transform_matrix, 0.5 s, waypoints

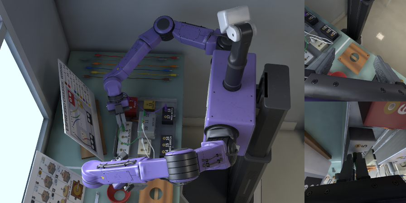R 493 20 66, -26 57 -78, -91 -42 -1, 11. L 359 323 249, -59 -39 -71, -55 83 0, 94. Base. Camera 165 906 1624, 11 -55 -83, -99 -15 -3
right matrix: 0.333 -0.907 -0.259 0.493 -0.706 -0.422 0.569 0.020 -0.625 -0.007 -0.781 0.066; gripper: 0.011
left matrix: -0.590 -0.552 -0.589 0.359 -0.389 0.834 -0.392 0.323 0.707 -0.002 -0.707 0.249; gripper: 0.094
base: 0.000 0.000 0.000

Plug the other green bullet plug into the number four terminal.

right matrix: 0.354 -0.907 -0.228 0.492 -0.762 -0.421 0.492 0.022 -0.543 -0.001 -0.840 0.062; gripper: 0.000
left matrix: -0.588 -0.550 -0.593 0.361 -0.390 0.835 -0.388 0.324 0.708 0.003 -0.706 0.249
